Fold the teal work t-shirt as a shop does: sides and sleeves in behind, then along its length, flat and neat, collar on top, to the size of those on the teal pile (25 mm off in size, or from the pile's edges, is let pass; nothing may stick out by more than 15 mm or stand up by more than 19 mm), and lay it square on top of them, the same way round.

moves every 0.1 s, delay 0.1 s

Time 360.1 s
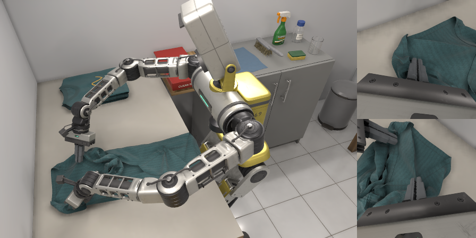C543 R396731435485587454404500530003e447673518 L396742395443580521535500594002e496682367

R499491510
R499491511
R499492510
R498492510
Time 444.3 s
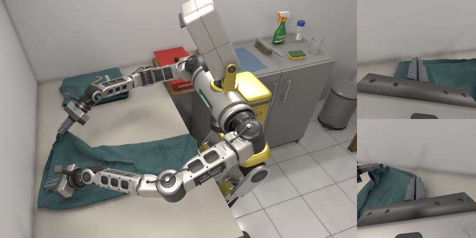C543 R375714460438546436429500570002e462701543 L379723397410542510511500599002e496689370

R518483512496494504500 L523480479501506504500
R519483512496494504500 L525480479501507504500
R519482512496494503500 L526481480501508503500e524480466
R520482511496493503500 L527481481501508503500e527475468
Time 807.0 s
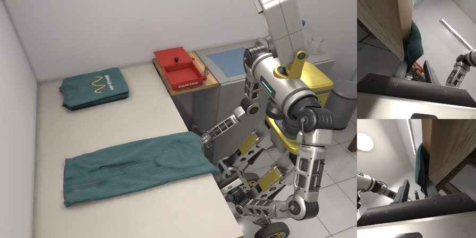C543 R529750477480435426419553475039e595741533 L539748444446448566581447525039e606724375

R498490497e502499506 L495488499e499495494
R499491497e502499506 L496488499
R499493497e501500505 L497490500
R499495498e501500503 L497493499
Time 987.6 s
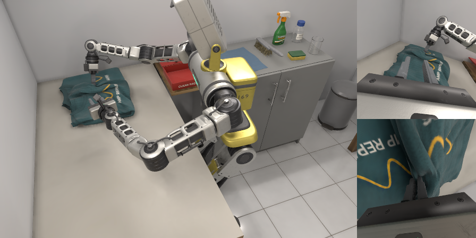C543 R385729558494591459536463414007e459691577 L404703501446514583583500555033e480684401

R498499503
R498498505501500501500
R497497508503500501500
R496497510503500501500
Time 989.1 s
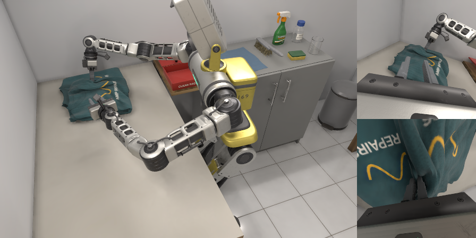C543 R382727566492594466537471412007e457686577 L404703501446514583583500555033e480684401

R499500501
R499500503501500501500
R498499504502500501500
R497499506502501501500
R496499508503501502500
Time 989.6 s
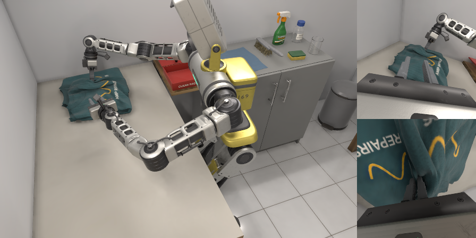C543 R381727567491594468537473411007e457686577 L404703501446514583583500555033e480684401

R496500511504500502500
R496499512504500502500
R495499512504500502500
R494499512504500503500
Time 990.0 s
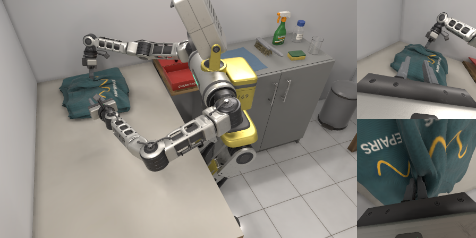C543 R380727572488595473537479410007e457684577 L404703501446514583583500555033e480684401

R494499512504500503500
R495500512505500502500
R495500511504500502500
R496500509503500502500
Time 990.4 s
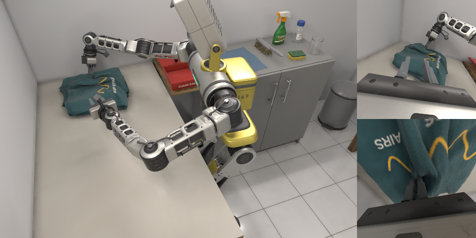C543 R377726577485597479538486409007e456682576 L404703501446514583583500555033e480684401

R497499507503501502500
R498500505
R499500503501500501500
R499500501
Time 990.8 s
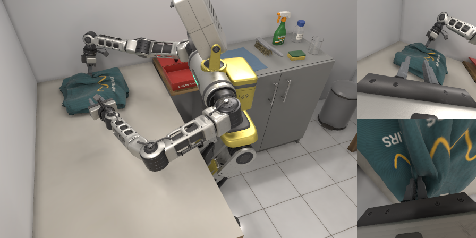C543 R376726579482597482538489408007e456682577 L404703501446514583583500555033e480684401

R500500501501500500500
hold
hold
hold
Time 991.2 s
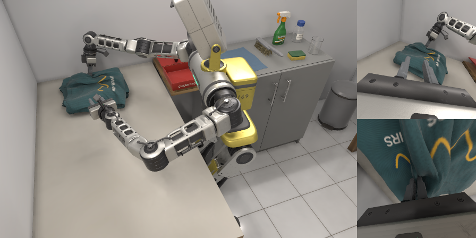C543 R376726580482597483538490408007e456682577 L404703501446514583583500555033e480684401

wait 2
L503501501499501500500
L507502502498502499500
L513503504497504498500
L519505506495505497500
L523508508494507497500
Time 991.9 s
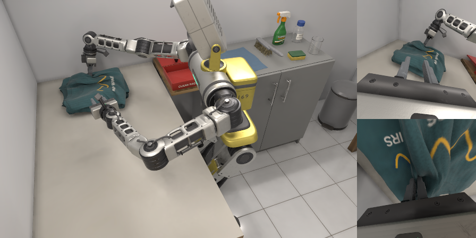C543 R376726580482597483538490408007e456682577 L409704502450518584586500551033e480679399

L526511510492508496500
L527515513491509495500
L526518516491509496500
L523521518491509496500
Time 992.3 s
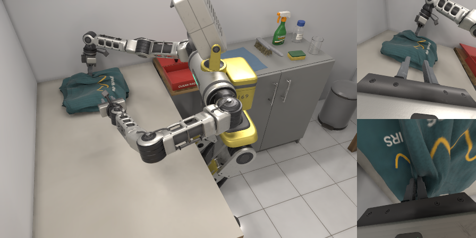C543 R376726580482597483538490408007e456682577 L420709507462531587591500540033e477670402

L521523520491509496503
L518525522490508497500
L515527522490508497500
L510524519492507498500
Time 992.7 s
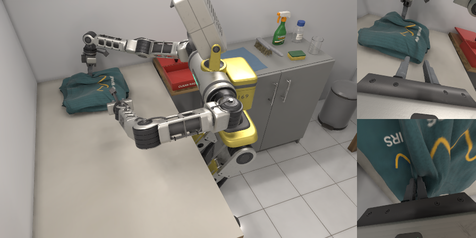C543 R376726580482597483538490408007e456682577 L429720516475545586596500528036e473664413

L507519515494505498500
L505513511496503499500
L503508507
L501504503499500500500
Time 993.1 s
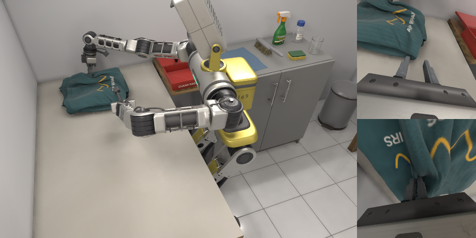C543 R376726580482597483538490408007e456682577 L432728522482553583598500521036e471665420

hold
hold
hold
L499501500501501500500
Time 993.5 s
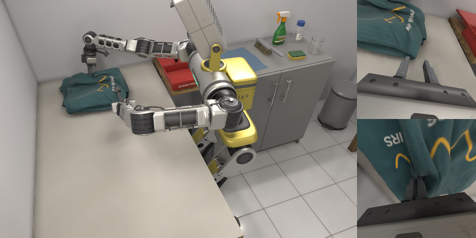C543 R376726580482597483538490408007e456682577 L432728523482553583598500522036e471664421

L499503500502501500500
L499506501503501500500
L498508502504501501500
L498510503505501501500
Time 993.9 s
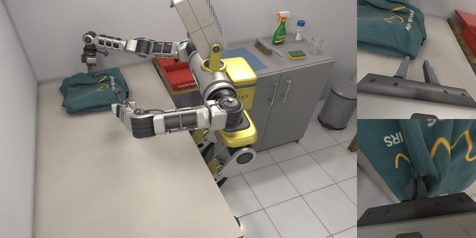C543 R376726580482597483538490408007e456682577 L432730523483550585598500520036e471671419

L497511503506501501500
L497511504506501501500
L497511505505502502503
L497509506504502501500
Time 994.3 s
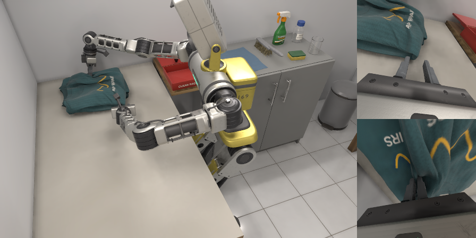C543 R376726580482597483538490408007e456682577 L430735524484542589598500518037e473684419

L498508507504501501500
L499505505503501501500
L499502504
L499500506
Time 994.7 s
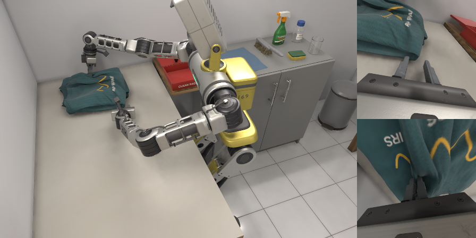C543 R376726580482597483538490408007e456682577 L429738527485538591599500516039e474690421

L499500508
L499500509
L498499509
L498498509
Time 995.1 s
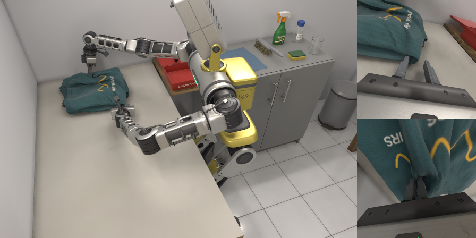C543 R376726580482597483538490408007e456682577 L429738531485538591599500516039e474690425

L498498508
L499498507
L499498506
L499498505
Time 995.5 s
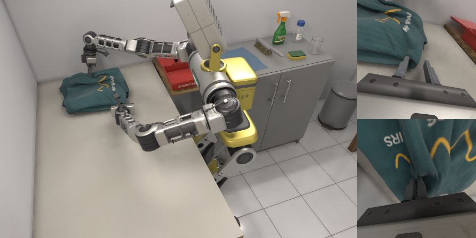C543 R376726580482597483538490408007e456682577 L428737534485538591599500516039e473690428

L500498504
L500499502
hold
hold
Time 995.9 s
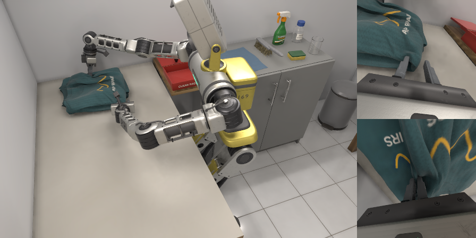C543 R376726580482597483538490408007e456682577 L428736535485538591599500516039e473689429

L500500500501500500491
L500500501
hold
hold
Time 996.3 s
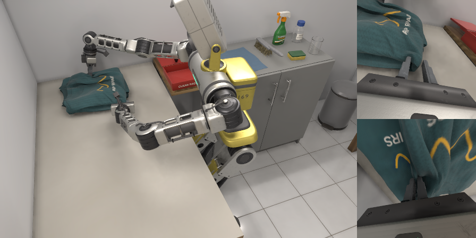C543 R376726580482597483538490408007e456682577 L428736536485537592599500516030e473690429

L499500500500500500492
hold
L500500500
L501500500500500500490
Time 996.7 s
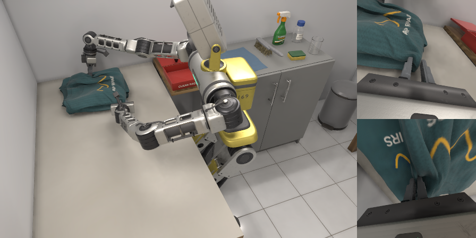C543 R376726580482597483538490408007e456682577 L428736536485537592599500516022e473690429

L500500500499500500490
L499500500499500500503
hold
hold
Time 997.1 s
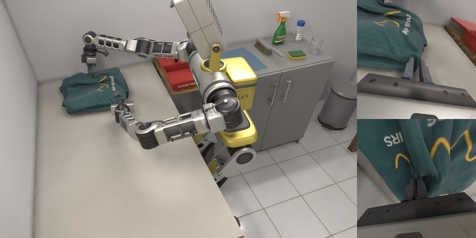C543 R376726580482597483538490408007e456682577 L428736536485538591599500516015e473689429

L501500500500500500493
L501500500500500500493
L500500500500500500495
hold
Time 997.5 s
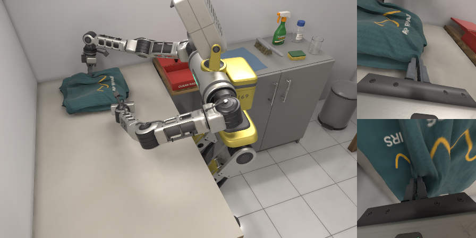C543 R376726580482597483538490408007e456682577 L428736536485538591599500516003e473689429

hold
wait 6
R499500501 L500499500
R499500502 L500497501498499500500
R499500503501500501500 L501495501497499499500
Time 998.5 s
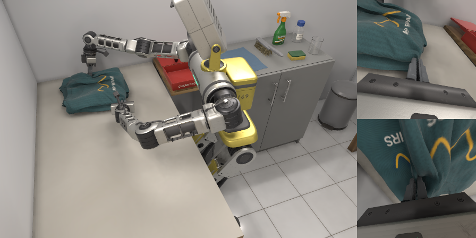C543 R376726580482597483538490408007e456681577 L428736536485539591599500516003e473688429

R499500503502500501500 L502493503497499499500
R499500504502500501500 L502493504496498499500
R499500504502500501500 L503491505495498499500
R499501506502500501500 L504491506494498499500
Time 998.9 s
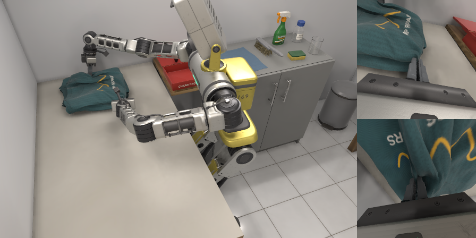C543 R376726581481597485538493408007e457682577 L429732537483544588598500519003e471679431

R499501506502500501500 L504492508494497499500
R499500506502500501500 L504492509494497499500
R499500506502500502500 L504493509494497499500
R498500506503500502500 L504494510494496499500
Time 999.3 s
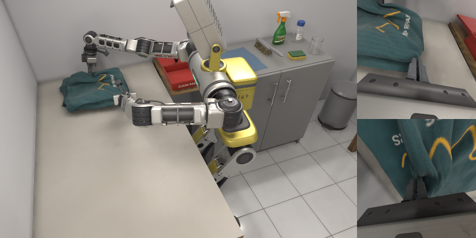C543 R375727584479597488538497408007e457682578 L431729541480553583597500523003e470666438

R498501506 L504496511495496498500
R498500505502500501500 L503497511496496498500
R499500504502500501500 L502498510497497499500
R499500504502500501500 L502499509497497500500
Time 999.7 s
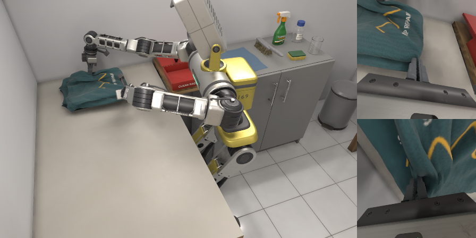C543 R374727586478597491538500408006e457682578 L432728546477558578596500528003e471658447

R499501504 L501500507498497500500
R499500503501500501500 L500500506
L500500504499499499500
R500500501 L500500502
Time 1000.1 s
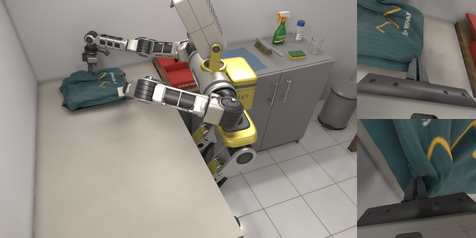C543 R374727587477597492538502408006e458682579 L432728548475560576595500531003e473655452

hold
hold
hold
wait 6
Le499503496
